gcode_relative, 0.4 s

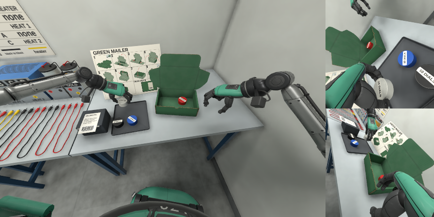R 488 -164 144, 4 8 -100, 53 84 10, 50, tips 15 15 124, 24 80 125, 6 79 125, -10 40 67, -22 39 59. L 535 304 80, 25 7 -97, -23 97 1, 48, tips 15 -14 124, 24 -77 125, 7 -77 125, -10 -42 56, -22 -42 51. Base. Head 8 42. Camera 130 12 509, 66 10 -75, 14 -99 -1

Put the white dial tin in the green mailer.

T1 G91 G1 X0.0 Y0.0 Z0.0 A0.0 B0.0 C0.0 S50.3
T2 G91 G1 X22.1 Y-98.6 Z33.1 A-0.3 B0.1 C-1.2 S33.1
